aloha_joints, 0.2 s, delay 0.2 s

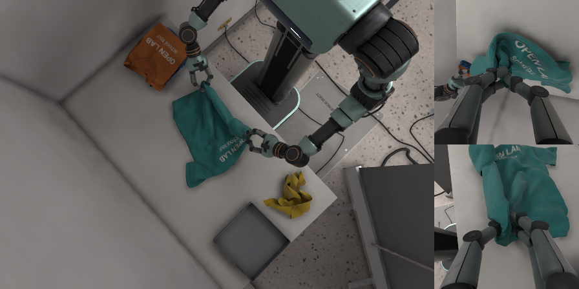R joints -24 7 88 61 -57 -14, 305 -132 64, 29 69 -67, 95 -30 10, 0, tips 0 -7 147, 12 6 147, -12 6 148. L joints -22 15 88 72 -61 -165, 317 148 91, 25 -72 -65, 78 54 -30, 0, tips 0 3 145, 12 -6 148, -12 -7 145. Torso joints 941. Base. Camera 518 179 1322, -7 -8 -99, -74 67 0
[-0.383, 0.260, 1.530, 1.255, -1.066, -2.882, 0.00, 0.000, 0.003, 0.145, 0.012, -0.006, 0.148, -0.012, -0.007, 0.145, -0.420, 0.115, 1.537, 1.068, -0.987, -0.249, 0.00, 0.000, -0.007, 0.147, 0.012, 0.006, 0.147, -0.012, 0.006, 0.148, 0.941, 0.000, 0.000, 0.000]

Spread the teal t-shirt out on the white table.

[-0.387, 0.263, 1.527, 1.267, -1.074, -2.875, 0.00, 0.000, -0.024, 0.126, 0.012, 0.020, 0.133, -0.012, 0.012, 0.135, -0.464, 0.123, 1.531, 1.103, -0.977, -0.294, 0.00, 0.000, 0.025, 0.126, 0.012, -0.017, 0.135, -0.012, -0.019, 0.133, 0.941, 0.000, 0.000, 0.000]
